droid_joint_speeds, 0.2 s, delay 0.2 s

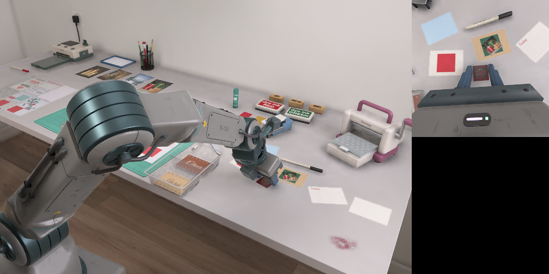R joints 97 37 69 113 -51 26 -164, 491 -354 16, 53 -17 -83, -30 -95 0, 36. Torso joints 159. Camera -273 -547 602, 77 37 -52, 44 -90 1

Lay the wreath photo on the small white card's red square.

[0.07, 0.01, 0.13, -0.03, 0.03, 0.10, -0.02, 0.68, 0.002]
